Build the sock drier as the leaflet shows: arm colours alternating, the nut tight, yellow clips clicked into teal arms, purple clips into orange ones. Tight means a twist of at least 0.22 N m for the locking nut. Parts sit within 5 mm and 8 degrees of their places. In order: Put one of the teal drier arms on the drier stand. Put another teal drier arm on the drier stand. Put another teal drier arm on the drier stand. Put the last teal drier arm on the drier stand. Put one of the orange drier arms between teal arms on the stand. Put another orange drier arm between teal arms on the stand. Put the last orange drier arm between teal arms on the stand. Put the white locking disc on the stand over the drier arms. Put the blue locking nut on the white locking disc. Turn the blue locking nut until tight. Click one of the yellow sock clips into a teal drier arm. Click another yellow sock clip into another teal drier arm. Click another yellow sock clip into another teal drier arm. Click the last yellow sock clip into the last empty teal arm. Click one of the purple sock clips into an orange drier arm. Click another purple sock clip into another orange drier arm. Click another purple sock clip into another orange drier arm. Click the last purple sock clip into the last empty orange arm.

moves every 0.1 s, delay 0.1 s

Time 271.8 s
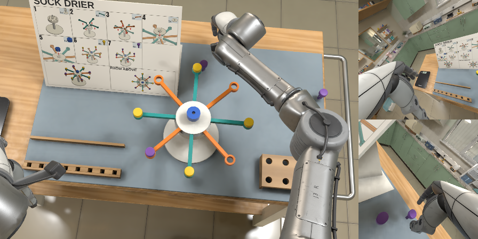C570 R529769412500600500469500595030t513519634i516583636m507547580r489544571e571700308 L426670285500600500564500423104t509510633i525388635m506387635r489387631e378627206

R499499498500500500500
hold
hold
R500506498t500502500i500498500
R500513499t501505500i500494500
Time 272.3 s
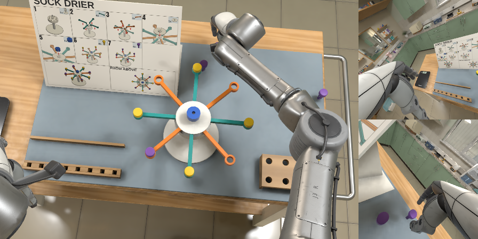C570 R528770412500600500469500595030t513519634i516583636m507547580r489544571e571700308 L425670285500600500564500423104t509510633i525388635m506387635r489387631e378627206

R499514499t501505500
R499509499t501505500i500494500
Rt501504500i500494500
Rt501504500i500494500
R501498497t501504500i500494500
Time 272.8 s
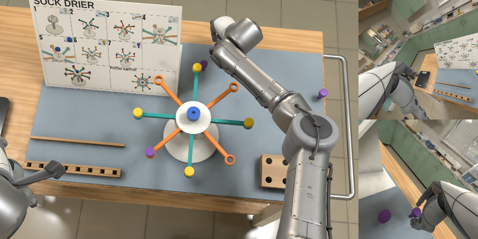C570 R528776413500600500469500595019t514525634i517574636m507547580r489544571e568703308 L425670285500600500564500423104t509510633i525388635m506387635r489387631e378627206

Rt501504500i500494500
Rt501504500i500494500
Rt500504500i500493500
R499498498t500501500
R499497498t500506499i501493498m500500499r500500499
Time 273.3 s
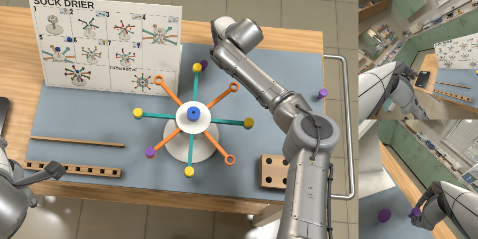C570 R528776413500600500469500595011t515529634i516567636m507547580r489544571e568703308 L426670285500600500564500423104t509510633i525388635m506387635r489387631e378627206

R500491498t501513496i502487495m500500496r500500497
R500481498t502519494i503483493
R500470497t502518495i503484494r500500497
R498461495500498500500t502519495i503483494m500500497r500500497e511480503
R495451493500496500500t502519495m500500497r500500497e513473503
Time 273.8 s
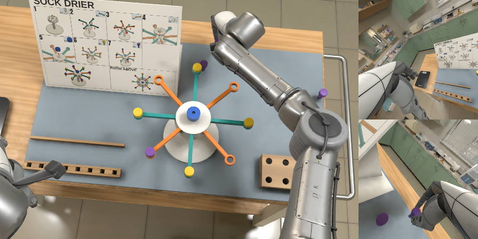C570 R528767412500600500468500595010t515530634i517565636m507548576r489544568e571700308 L426670285500600500564500423104t509510633i525388635m506387635r489387631e378627206

R490444489500493500500t502519495m500500497r500500497
R483442483500488500500t502518495m500500497r500501497
R477447476499483500500t502518495m500500497r500501497
R471455470499478501500t502518495m500500497r500501497
R466462466499473501500t502518495m500500497r500501497
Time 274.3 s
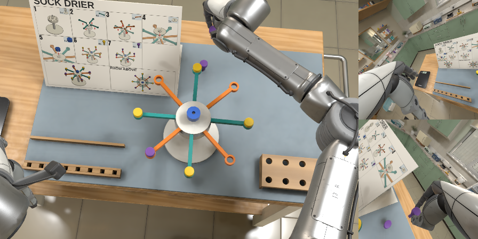C570 R520740404501600501449499586010t515531634i517565636m507548571r489545563e581685308 L426670285500600500564500423104t509510633i525388635m506387635r489387631e378627206

R461472462499470500500t502518495m500500497
R458478459499468500500t502518495m500501497r500501499
R457483457499467501500t502518495r500501499
R457486457498467501500t502518495
R458490458498468500500t502518495
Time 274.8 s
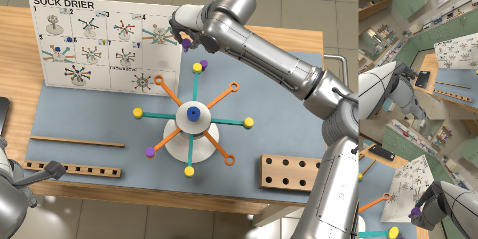C570 R499728384500600501411500546010t515531634i517565636m507549567r489546560e582678308 L426670285500600500564500423104t509510633i525388635m506387635r489387631e378627206

R460494461499470501500t502518495e478505510
R468501469499476501500t502518495
R477508477499483500500t502518495
R487513486499490500500t502518495
R495514493t502518495
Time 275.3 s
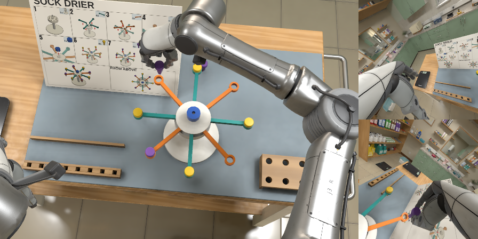C570 R483729368500600501400500505010t515531634i517565636m507549567r489546560e574681312 L425670285500600500564500423104t509510633i525388635m506387635r489387631e378627206

R499509497t502518495
Rt502518495
Rt502518495
Rt502518495
Rt502518495
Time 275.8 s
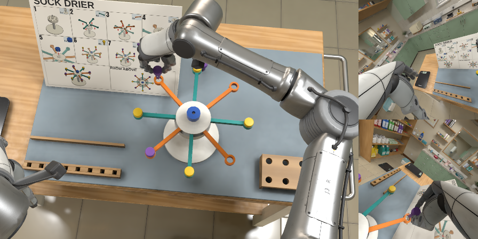C570 R482732368500600500400500503010t515531634i517565636m507549567r489546560e573683312 L426670285500600500564500423104t509510633i525388635m506387635r489387631e378627206

Rt502518495
R500501499t502518495
R501505500t502518495
R501508499t502518495
R500508499t502518495
R500509498t502518495
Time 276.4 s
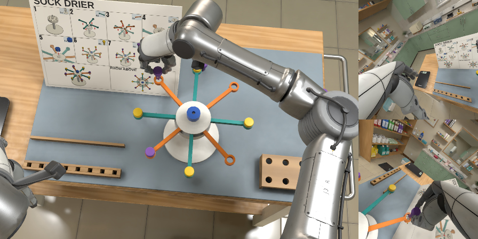C570 R482734368500600500400500503010t515531634i517565636m507549567r489546560e573685312 L426670285500600500564500423104t509510633i525388635m506387635r489387631e378627206

R500511498t502518495
R500511498t502518495
R500510498t502518495
R499509497t502518495
R499508497t502518495
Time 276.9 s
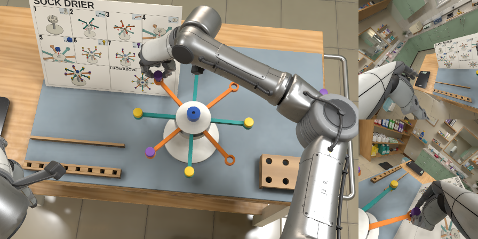C570 R482740368500600500400500503010t515531634i517565636m507549567r489546560e573688311 L426670285500600500564500423104t509510633i525388635m506387635r489387631e378627206

R499507498t502518495
R500507498t502518495
R500505498t502518495
R500502498t502518495
R500500498t502518495
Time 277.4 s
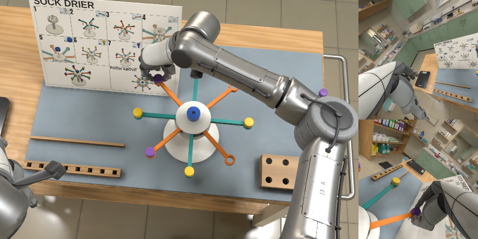C570 R482745368500600500400500503010t515530634i517565636m507549567r489546560e572690311 L426670285500600500564500423104t509510633i525388635m506387635r489387631e378627206

R500497498t502518495
R500496498t502518495
Rt502518495
Rt502518495
Rt502518495
Rt502519495
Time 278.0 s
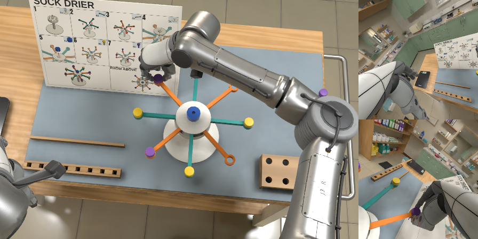C570 R482744368500600500400500503010t515530634i517565636m507549567r489546560e572690311 L426670285500600500564500423104t509510633i525388635m506387635r489387631e378627206

Rt501510498i501491498
R500499498t500500499i500499500
Rt500499500i500501500
hold
R500494498t500499500i500501499
R500485498
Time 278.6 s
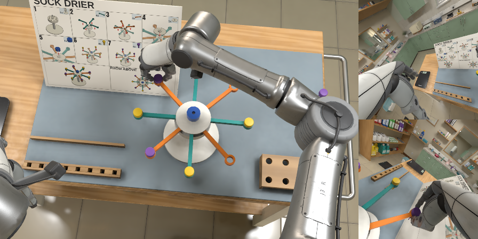C570 R482744368500600500400500503013t515528634i517567636m507549567r489546560e572690311 L426670285500600500564500423104t509510633i525388635m506387635r489387631e378627206

R502475500t499496500i499505500m500500501r500500501
R505468502500502500500t499493500i499510500m500500502r500498505
R513464509500506500500t498491500i499513500m500498507r500497507
R527464520500512500500t499491500i500511500m500498509r500497507
R538465529500516500500t499495500i500507500m500498508r500499506e513478497
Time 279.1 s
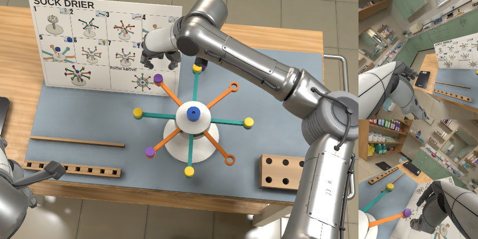C570 R486730371500600500400500510026t514521634i516578635m507548572r489544566e575683311 L425670285500600500564500423104t509510633i525388635m506387635r489387631e378627206

R543468532500518500500t500499500m500500506r500500504e512479497
R541470532500518500500e509483496
R537473529500517500500r500500502e505485498
R531481523501514500500m500500501
R523495517501511499500
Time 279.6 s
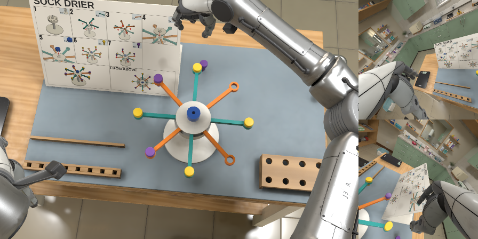C570 R507714388499600499408499540030t513518634i516583635m507547579r489543571e582672309 L426670285500600500564500423104t509510633i525388635m506387635r489387631e378626206

R517513512501508499500
R513535509500506500500
R510551506500504500500
R507559503501503500500
R504561501
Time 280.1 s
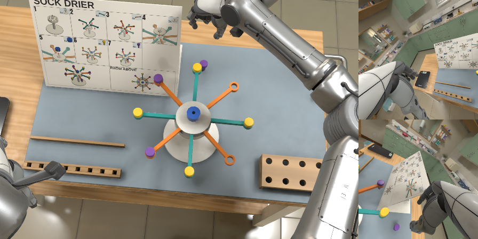C570 R515730395499600499414500551030t513518634i516583635m507547580r489543572e583677308 L426670285500600500564500423104t509510633i525388635m506387635r489387631e378627206

R502562500501501499500
R502560499e486530501
R500556498
R500546498
R500532498
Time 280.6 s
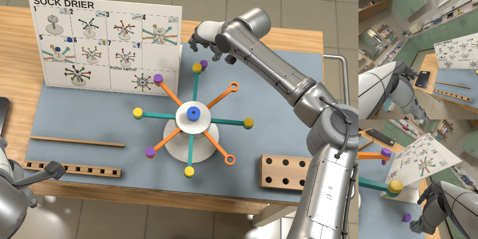C570 R516762396500600499415500552030t513518634i516583635m507547580r489543572e579692307 L425670285500600500564500423104t509510633i525388635m506387635r489387631e378627206

R500518498
hold
R500500498
hold
hold
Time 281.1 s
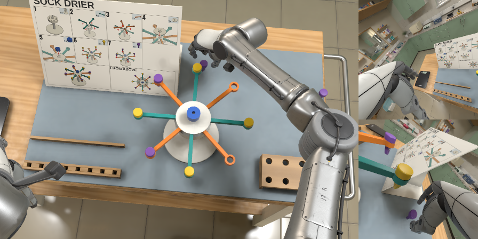C570 R516770396500600500415500552030t513518634i516583635m507547580r489543572e576698307 L426669285500600500564500423104t509510633i525388635m506387635r489387631e378627206

hold
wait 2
R500506499500501501500t500503500i500496500
R500513500t501505500i500495500
R499513500500500500500i500495500
R499508499t501504500i500495500
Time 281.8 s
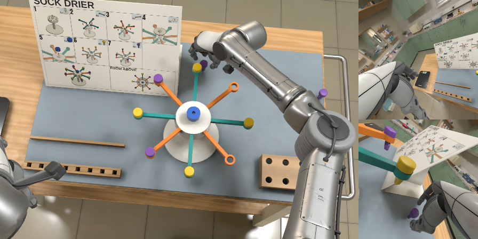C570 R516774396499600500415500553025t514521634i516579635m507547580r489543572e574700307 L426669285500600500564500423104t509510633i525388635m506387635r489387631e378627206

R500503498t501504500i500495500
Rt501504500i500495500
R500498498t501504500i500495500
Rt501504500i500495500
Rt501504500i500495500
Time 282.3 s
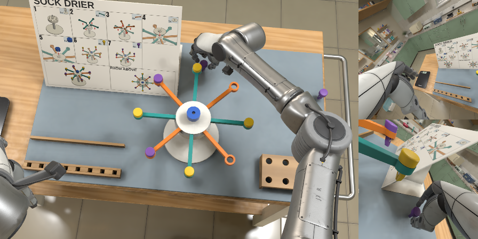C570 R516775396500600500415500553016t515527634i516572636m507547580r489543572e573701307 L426669285500600500564500423104t509510633i525388635m506387635r489387631e378627206

Rt501504500i500495500
Rt501504500i501494500
R500497498t501504500i501494500
R500491498t500505499i501494498r500500499
R500483497t501512497i501488496m500500497r500500497
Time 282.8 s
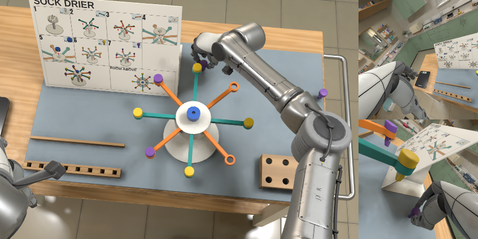C570 R516775396500600500415500553010t515530635i517567636m507547580r489543572e573701307 L426670285500600500564500423104t509510633i525388635m506387635r489387631e378627206

R502473494t501518494i502484493
R506465489t502518494m500500496r500500497
R510458480t502519494i503483494m500500497r500500497e529472493
R514453473t502518495m500500497r500500497e536464488
R517452468t502518495m500500497r500500497
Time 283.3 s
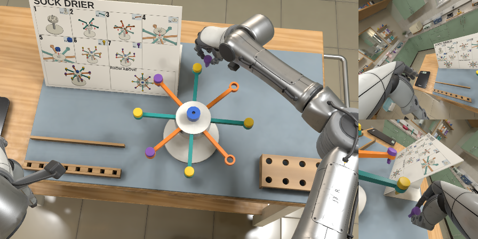C570 R519758391500600501415500553008t515532634i517566635m507547576r489543567e583692305 L426669285500600500564500423104t509510633i525388635m506387635r489387631e378627206

R518453466t502518495m500500497r500501497
R518454465t502518495m500500497r500501497
R519456465t502518495m500500497r500501497
R518460466t502518495m500500497r500501497
R517467468t502518495m500500497
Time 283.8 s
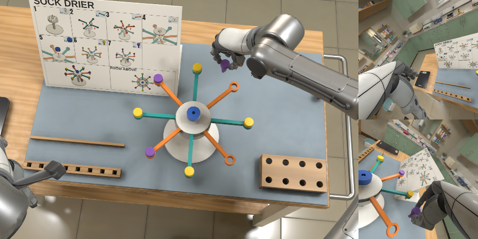C570 R529735374500600501415499553008t515532634i517566635m507547571r489544562e603666294 L426670285500600500564500423104t509510633i525388635m506387635r489387631e378627206

R513481474t502518495m500501498r500501499
R509494481t502518495m500501498r500502499
R506506490t502518495
R503511496t502518495
R501508498t502518495
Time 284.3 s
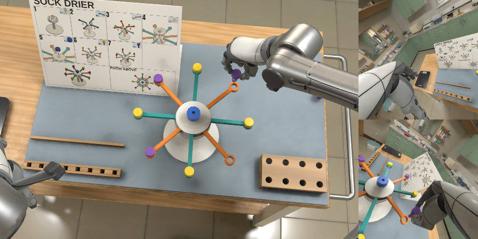C570 R534730364500600500415500553009t515532634i517566635m507548568r489547560e606646287 L425670285500600500564500423104t509510633i525388635m506387635r489387631e378627206

Rt502518495
R500498498t502518495
Rt502518495
Rt502518494
R502500496t502518494
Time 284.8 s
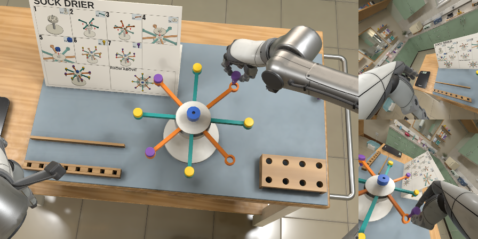C570 R534732364500600500415500553009t515532634i517566635m507548568r489547560e606648287 L426669285500600500564500423104t509510633i525388635m506387635r489387631e378627206

R504502495500500501500t502518494
R503503495t502517495
R501504497t502517495
R500506498t502517495
R500508498t502517495
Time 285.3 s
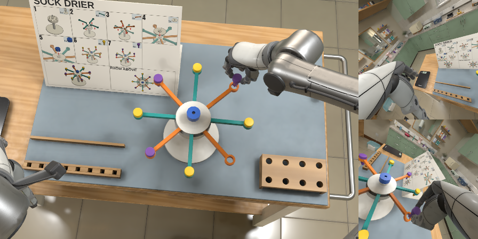C570 R535734363499600500415499553009t516532634i517567635m507548568r489547560e607647287 L426670285500600500564500423104t509510633i525388635m506387635r489387631e378627206

R500510498t502517495
R500511498t502517495
R500511498t502517495
R500510499t502517495
R499509499t502517495
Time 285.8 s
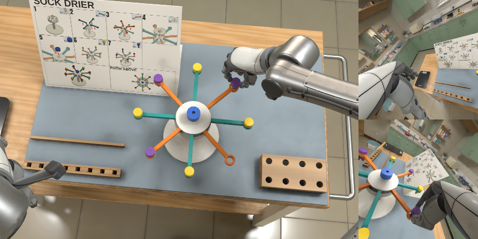C570 R535740363499600500415499553009t516532634i517567635m507548568r489547560e607652288 L426670285500600500564500423104t509510633i525388635m506387635r489387631e378627206

R499507499t502517495
R500506498t502517495
R500506498t502517495
Rt502517495
Rt502517495
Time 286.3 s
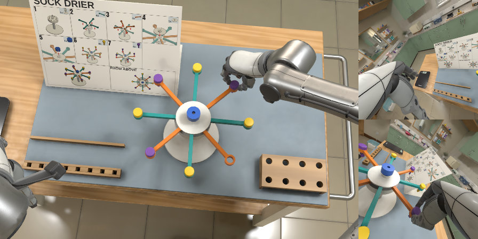C570 R535745363499600500415499553009t516532634i517566635m507548568r489547560e607657289 L426670285500600500564500423104t509510633i525388635m506387635r489387631e378627206

R500498498t502517495
R500496499t502517495
R500495499t502517495
Rt502517495
Rt502517495
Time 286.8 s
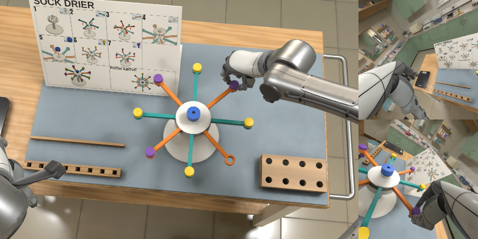C570 R535744363499600500415499553009t516532634i517566635m507548568r489547560e607656288 L426670285500600500564500423104t509510633i525388635m506387635r489387631e378627206

Rt502518495
Rt501513496i502486496
R500498499t500505499i500495499
R500499498500501500500t500499500i500501500
R501499498
R501498498
R500490498t500499500i500500499
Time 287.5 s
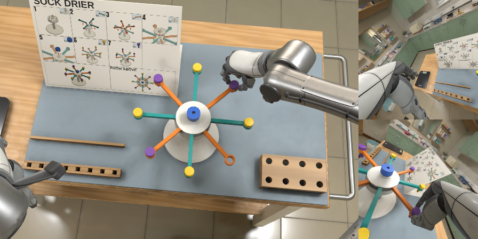C570 R535744363499600500415499553012t515530634i517568636m507548568r489547560e607656288 L426669285500600500564500423104t509510633i525388635m506387635r489387631e378627206

R501481498t500497500i500502500
R506479499t499494500i500508500m500499503r500499503
R515482500500501500500t499491500i500511500m500498506r500497507
R531493501500504500500t498490500i499512500m499499509
R545503503500506500500t499494500m499499508r500498507
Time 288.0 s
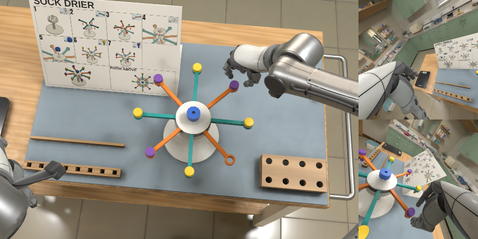C570 R538737364499600500416499554020t514525634i517575636m507547570r489546563e607648287 L426670285500600500564500423104t509510633i525388635m506387635r489387631e378627206

R554512504500507500500m499501506r500499505
R557516504500508499500i500501500
R559519504499508499500m500501502
R559520504499508499500
R558522504500508500500
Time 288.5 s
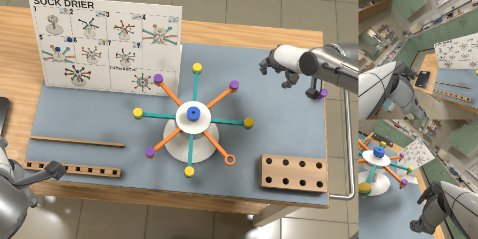C570 R566744367499600500424499565030t513519634i516583636m506547579r489543571e606641285 L426670285500600500564500423104t509510633i525388635m506387635r489387631e378627206

R558523503500508499500
R557524503500507499500
R554526503500507499500
R548528502500507499500e513543496
R540528502501506499500e513546494
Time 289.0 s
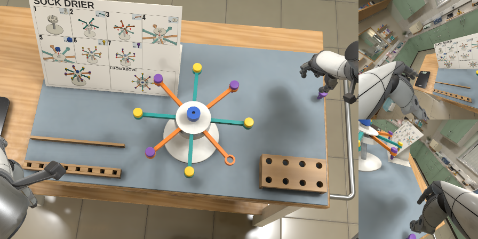C570 R596757370499600500434500575030t513519634i516583636m506547580r489543571e611654284 L426670285500600500564500423104t509510633i525388635m506387635r489387631e377627206

R526525500501504499500e510541493
R511519499e505531496 Le501501502
R502510499
R499501499
hold
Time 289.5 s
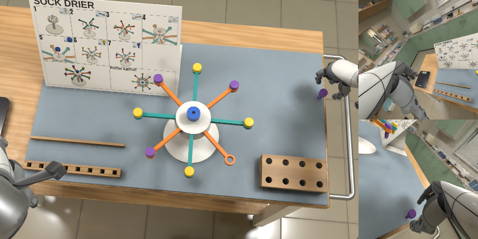C570 R608769371499600500438500578030t513519634i516583636m506547580r489543571e615671281 L426670285500600500564500423104t509510633i525388635m506387635r489387631e377627206

hold
hold
hold
hold
hold
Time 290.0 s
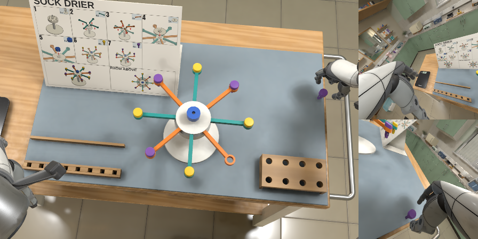C570 R608769371500600500438500578030t513519634i516583636m506547580r489543571e615671281 L426670285500600500564500423104t509510633i525388635m506387635r489387631e377627206

hold
hold
R499507498t500502500i500498500
R499515499t501505500i500495500
R499514499t501505500i500495500
R499509499t501505500i500495500
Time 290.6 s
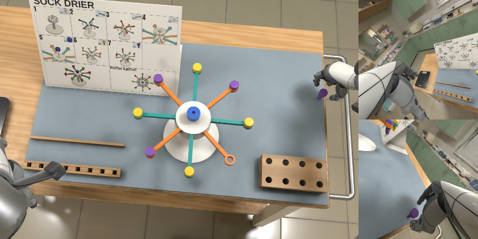C570 R608774371500600500438500578026t514522634i516580636m506547580r489543571e615674281 L426670285500600500564500423104t509510633i525388635m506387635r489387631e377627206

R499503498t501504500i500494500
Rt501504500i500494500
Rt501504500i500494500
Rt501504500i500494500
Rt501504500i500494500
